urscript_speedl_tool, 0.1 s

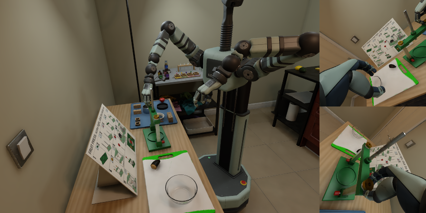R -96 479 1007, 1 100 1, -35 2 -94, 22, tips 11 21 104, 20 58 105, 5 55 105, -8 34 54. L 160 367 728, -12 99 5, 92 9 38, 40, tips 13 -13 104, 19 -65 105, 5 -66 105, -9 -34 55. Base. Camera 1529, -3 45 89, 100 7 0

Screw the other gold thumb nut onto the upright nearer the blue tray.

speedl(in_tool([-0.004, 0.001, 0.001, -0.03, -0.02, 2.09]), a=5) # right
rq_move(235) # right
set_thumb([0.000, 0.000, 0.000]) # right
set_index([0.000, -0.017, -0.006]) # right
set_middle([0.000, 0.000, 0.000]) # right
set_ring([0.000, 0.000, -0.013]) # right
speedl(in_tool([0.000, 0.000, 0.000, 0.00, 0.00, 0.00]), a=5) # left
rq_move(128) # left
set_thumb([0.000, 0.000, 0.000]) # left
set_index([0.000, 0.000, 0.000]) # left
set_middle([0.000, 0.000, 0.000]) # left
set_ring([0.000, 0.000, 0.000]) # left
set_base([0.000, 0.000, 0.00])
